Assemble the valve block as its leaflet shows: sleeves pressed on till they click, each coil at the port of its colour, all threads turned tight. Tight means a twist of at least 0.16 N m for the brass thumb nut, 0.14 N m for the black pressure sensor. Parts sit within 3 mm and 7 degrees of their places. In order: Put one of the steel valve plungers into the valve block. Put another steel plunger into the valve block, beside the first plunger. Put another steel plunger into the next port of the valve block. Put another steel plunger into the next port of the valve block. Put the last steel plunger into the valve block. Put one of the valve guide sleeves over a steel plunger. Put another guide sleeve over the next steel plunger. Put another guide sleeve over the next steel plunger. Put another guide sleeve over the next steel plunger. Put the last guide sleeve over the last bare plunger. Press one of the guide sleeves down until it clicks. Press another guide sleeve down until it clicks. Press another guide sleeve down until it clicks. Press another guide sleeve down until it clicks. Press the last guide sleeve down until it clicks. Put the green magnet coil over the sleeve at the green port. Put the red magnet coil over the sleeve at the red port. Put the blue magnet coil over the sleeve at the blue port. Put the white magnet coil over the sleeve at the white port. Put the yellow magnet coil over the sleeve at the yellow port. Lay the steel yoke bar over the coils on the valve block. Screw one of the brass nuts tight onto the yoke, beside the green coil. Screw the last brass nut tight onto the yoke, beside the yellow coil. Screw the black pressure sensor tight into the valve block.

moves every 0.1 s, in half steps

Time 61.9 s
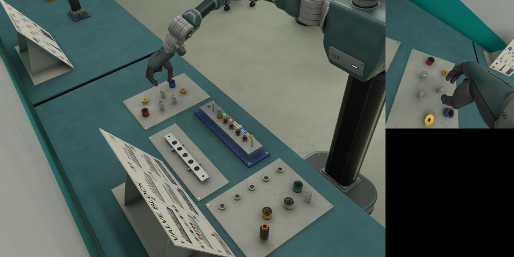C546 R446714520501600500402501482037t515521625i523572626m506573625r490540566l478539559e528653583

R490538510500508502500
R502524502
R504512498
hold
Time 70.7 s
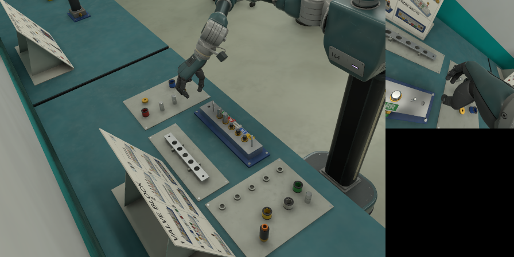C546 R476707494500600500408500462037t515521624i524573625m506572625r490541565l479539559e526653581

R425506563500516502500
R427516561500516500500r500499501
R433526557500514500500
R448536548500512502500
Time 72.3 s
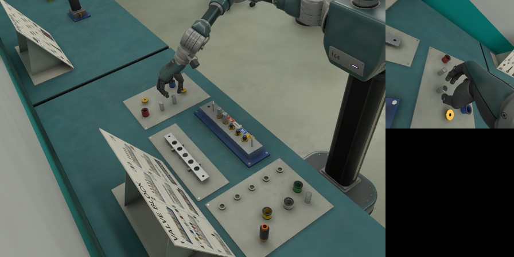C546 R457721510500600500403500477031t515524624i523570625m506570625r491540566l479539559e528654583

R504524500t500504500i500496500m500496500
R504520500t500503500i500496500m500496500
R502514500t500503500i500496500m500496500
Rt500504500i500496500m500496500
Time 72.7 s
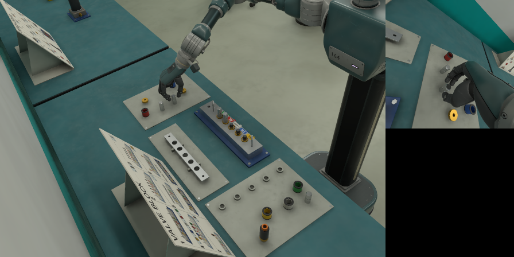C546 R457725510500600500403500477022t515528624i524565625m506565625r491540566l479539559e527655582

Rt500504500i500496500m500496500
Rt500504500i500496500m500496500
Rt500504500i500496500m500496500
Rt500504500i500495500m500496500
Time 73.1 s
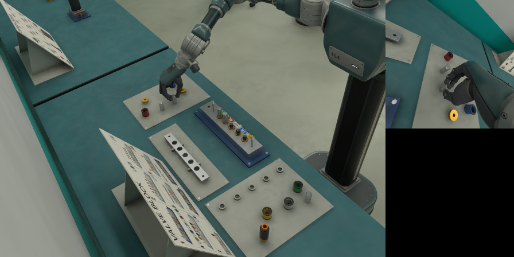C546 R457725510500600500403500477013t515532624i524560625m506560625r491540566l479539559e527655582

Rt500499500i500495500m500496500
Ri500501500m500496500
R504500498m500495500
R504498498i500502500m500495500
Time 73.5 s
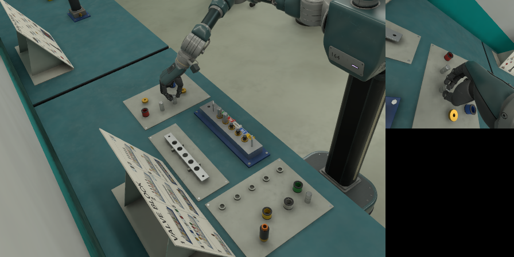C546 R457725510500600500403500477013t515530624i524560626m506555626r491540566l479539559e527655582

R504490500t501506499i500496499m500500499r500500499
R502482500r500500497l500500498
R502470500m500500499
R502464498t500504499m500498499r500500497l500500497
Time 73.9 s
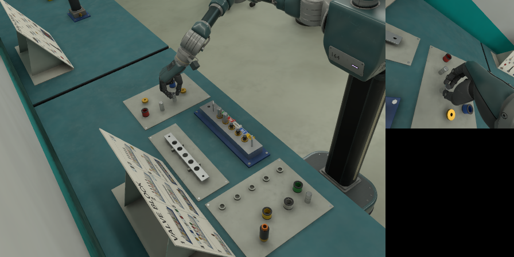C546 R457721510500600500403500477010t515532624i524559625m506557625r491540564l479539557e528655583

R502468498t500504499i499496499
R504478500t500505499r499501498l500501498
R502486500
R502492500r500501498
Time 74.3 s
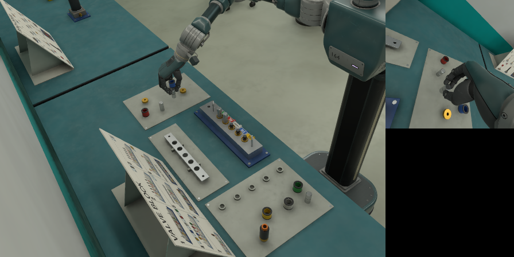C546 R457717510500600500403500477010t515532624i524558625m506556625r490541561l478540555e528654583

hold
hold
R506480496500498500500
R510460492500496500500
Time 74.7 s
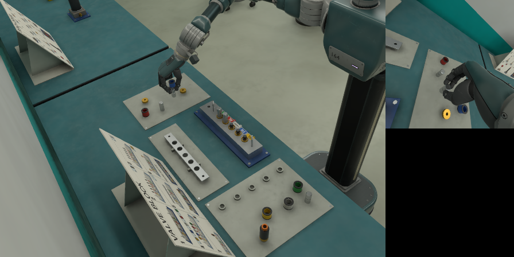C546 R457715510500600500403500476010t515532625i524558625m506556625r490541560l478540555e528654583

R524442480500492500500
R542438464500490500500
R560446447500486500500
R573464435500486500500
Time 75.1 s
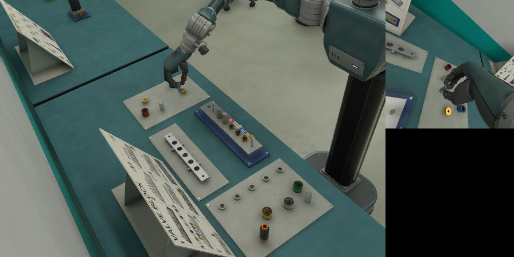C546 R466704502500600500405500469010t515532625i524558625m506556625r490541560l478540555e529652584

R579480429500486500500
R581488427500488500500t501506498l500500499
R581496427500488500500m500497499r499501499
R581498427500486498500t501508498i499495499m500496499r499501498l500500498
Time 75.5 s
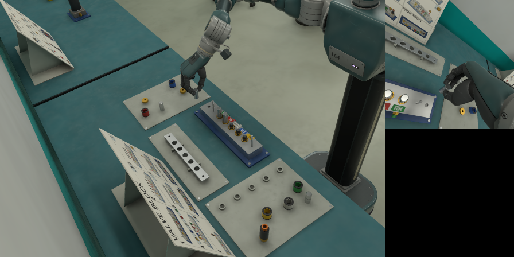C546 R483702487499600500408500460010t515533624i524558625m506556625r490542559l478540554e524652579

R581500429500486498500
R581500429500486500500l501501499
R581502427500486500500r500501499
R581506429500488500500
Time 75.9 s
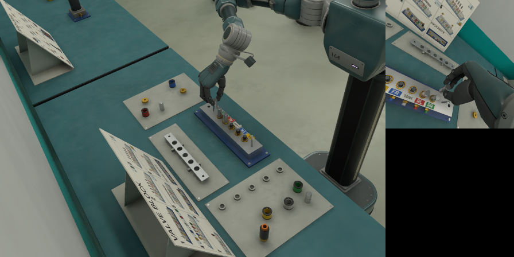C546 R499702471500600500413500451009t515532624i524558626m506556625r490542558l479541553e516653569

R573512437500488500500
R560516447500490500500t501507498m500497498
R540522464500492498500
R522526482t501505499i499496499m500498499r500499500e490480480
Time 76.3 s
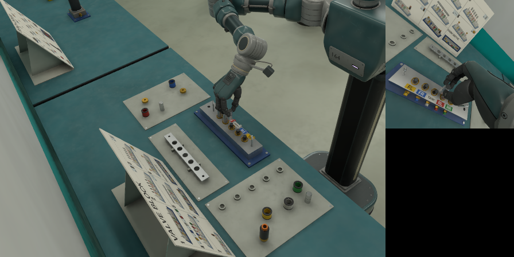C546 R510707462500600500416500445009t515532624i524558626m506556625r490543558l479541553e510656557

R508520496500498500500r500499501l500499501e496476494
R502508498t501506498
R504504498
R502500498t501506499
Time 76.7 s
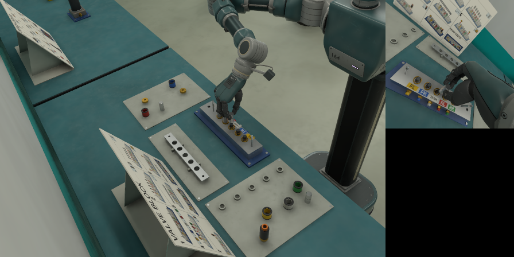C546 R510709462500600500416500445010t515532624i524558626m506556625r490542559l478540553e509653556

hold
Rr500500501
hold
R502502502492500500500
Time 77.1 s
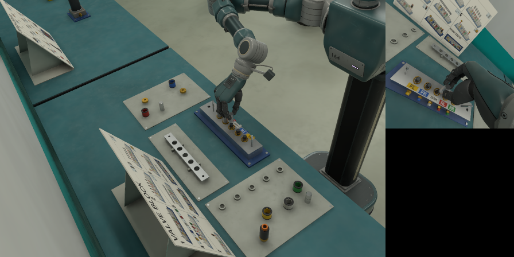C546 R510709462500600500416500445010t515532625i524558626m506556625r490542560l478540554e509653556

R502504504484500498500
R502506508482500498500
R502504506482500498500
R504504502488500498500
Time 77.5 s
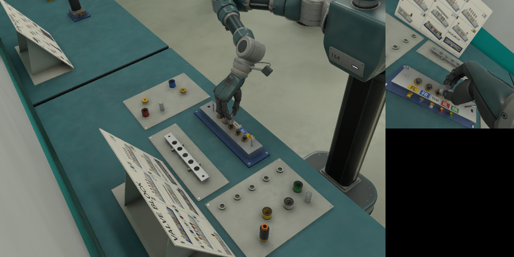C546 R510710462502599487416495445010t515532625i524558626m506556625r490542560l478540554e513655563

R502504498
R502508498
R502512500
R504516500
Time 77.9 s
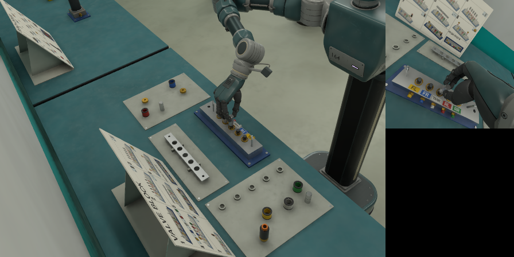C546 R510712462502599486416494445010t515532625i524558626m506556625r490542560l478540554e514656564

R504516500
R504514498504500502500
R502512498510500502500
R502510496514500502500
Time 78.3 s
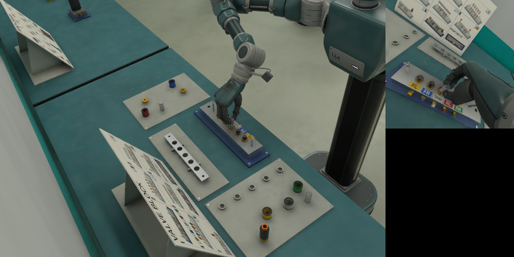C546 R510715462501600491417496445010t515532625i524558626m506556625r490542560l478540554e512657562

R502506496514500502500
R504502496514500502500
R504502498512500502500
R502502498508500502500
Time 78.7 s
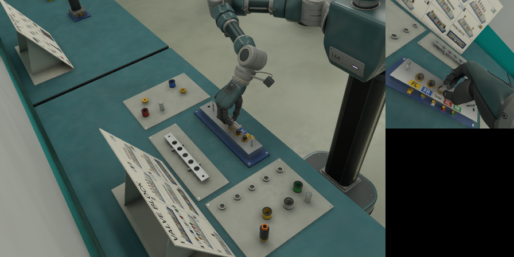C546 R510716462500600499417500445010t515532625i524558626m506556625r490542560l478540554e510657556

hold
Rt502507498i499496498r500500499
Rt502508498i499495498
Rt501506498i499496498
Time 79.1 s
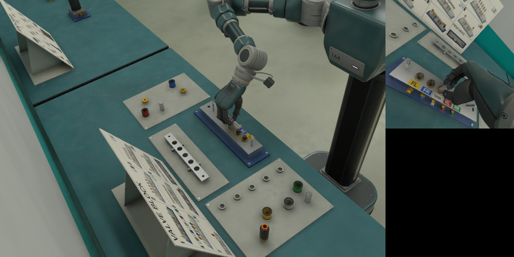C546 R510716462500600500417500445009t515532625i524558626m506556625r490542559l478540554e510656555

Rt500502500i500499500m500499500
Rt500499500i500501500m500501500r500500501
Rt500499500i500501500m500502500
R504496500t500498500i500502500m500503500
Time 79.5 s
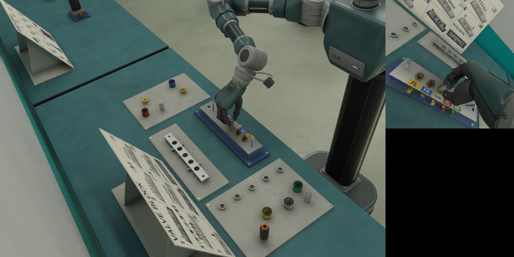C546 R510716462500600500416500445013t515530625i524559626m506557625r490542560l478540554e510656555

R504482500t500498500i500503500m500503500
R498466502t500495500i500507500m500507500r500500501l500500501
R472464516500504500500t500491500i499511500m500512500r500500502l500499502
R444470536500508500500i499510500m500512500r500500503l500499504
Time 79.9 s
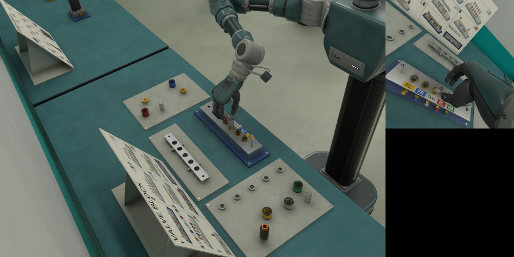C546 R506710464500600500415500447029t515523625i524568626m506567625r490542561l478540555e510654558

R420480549500512500500l501499504
R411488557500514500500r500500502e532490556
R407494557500514500500r500500502e528492548
R407498557500514502500l500500501e526496540
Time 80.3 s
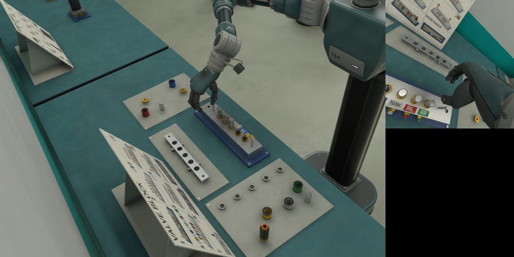C546 R487708476500600500411501455037t515521625i523572626m506572625r490541564l479539559e516652569

R407500557500514502500t500501500r500499501
R405498557500514502500r500499501
R407498557500514500500
R407500557500514500500r500499501
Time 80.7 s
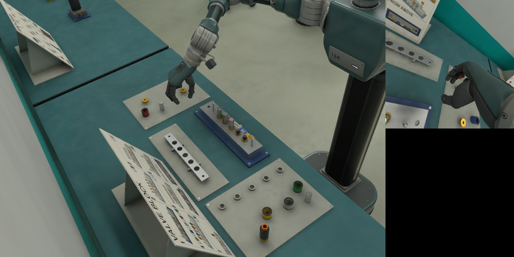C546 R467708488501600500407501464036t515521625i523572626m506572625r490540565l478539559e520652574

R410506555500514502500
R412514555500514502500
R422526549500514502500
R438536539500512502500
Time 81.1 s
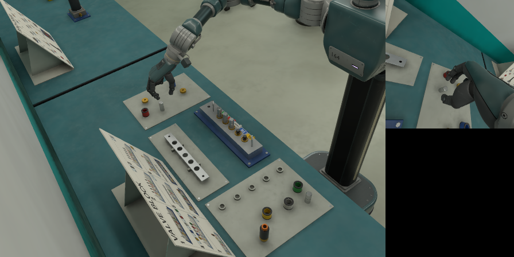C546 R449713499500600500404500474036t515522625i523572626m506572625r490540566l478539559e520653574

R462540522500508500500
R484536510500506502500
R498526502500504502500
R502514500
